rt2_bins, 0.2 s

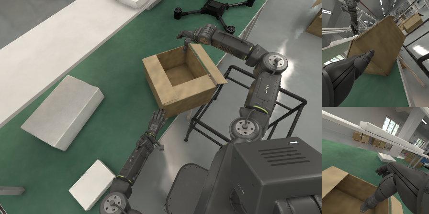R 487 -620 310, 37 13 -92, 69 -70 18, 81, tips 13 -10 103, 18 89 104, 4 89 105, -11 90 102, -23 86 87. L 425 -223 70, 6 -43 -90, -13 89 -43, 25, tips 47 -87 62, 24 -120 82, 2 -129 85, -15 -121 82, -34 -103 71. Camera 229 63 979, 24 -39 -89, -89 -46 -4

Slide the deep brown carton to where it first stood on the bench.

0 128 128 128 128 128 128 0 128 128 128 128 128 128 128 128 128 128 128 128 128 128 128 126 118 128 129 128 129 175 128 128 128 127 128 128 129 129 128 128 128 128 128 128 128
